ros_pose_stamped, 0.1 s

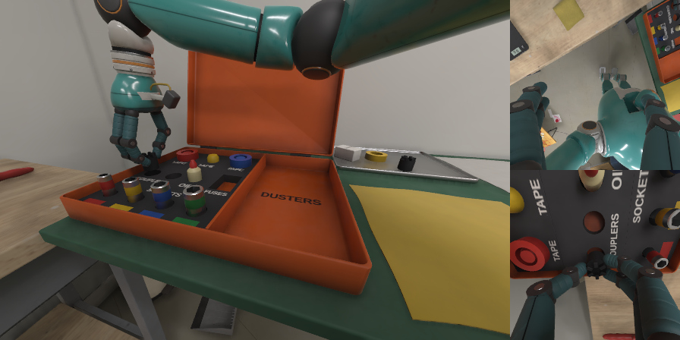R 574 -132 965, 11 6 -99, -51 86 -1, 20, tips 0 -19 145, 12 19 146, -12 18 146. L 290 234 1353, 0 0 -100, 0 -100 0, 126, tips 0 75 145, 12 -74 147, -12 -74 147. Base. Head -43 23. Camera 176 -63 1074, 67 -63 -39, -68 -73 0
right_pose: {position: {x: 0.5737, y: -0.1321, z: 0.9649}, orientation: {x: -0.265, y: 0.962, z: 0.012, w: 0.061}}
right_gripper: {position: 0.0205}
right_thumb: {thumb_x: 0.0000, thumb_y: -0.0190, thumb_z: 0.1449}
right_index: {index_x: 0.0115, index_y: 0.0191, index_z: 0.1463}
right_middle: {middle_x: -0.0115, middle_y: 0.0181, middle_z: 0.1462}
left_pose: {position: {x: 0.2895, y: 0.2335, z: 1.3527}, orientation: {x: -1.000, y: 0.000, z: 0.001, w: 0.001}}
left_gripper: {position: 0.1261}
left_thumb: {thumb_x: 0.0000, thumb_y: 0.0751, thumb_z: 0.1454}
left_index: {index_x: 0.0115, index_y: -0.0741, index_z: 0.1465}
left_middle: {middle_x: -0.0115, middle_y: -0.0741, middle_z: 0.1465}
base: {forward: 0.0000, left: 0.0000, turn_left: 0.000}
head: {pan: -0.750, tilt: 0.400}

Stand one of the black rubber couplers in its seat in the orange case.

right_pose: {position: {x: 0.5737, y: -0.1321, z: 0.9629}, orientation: {x: -0.265, y: 0.962, z: 0.013, w: 0.061}}
right_gripper: {position: 0.0057}
right_thumb: {thumb_x: 0.0000, thumb_y: -0.0047, thumb_z: 0.1391}
right_index: {index_x: 0.0115, index_y: 0.0072, index_z: 0.1424}
right_middle: {middle_x: -0.0115, middle_y: 0.0072, middle_z: 0.1423}
left_pose: {position: {x: 0.2898, y: 0.2335, z: 1.3524}, orientation: {x: -1.000, y: 0.000, z: 0.001, w: 0.001}}
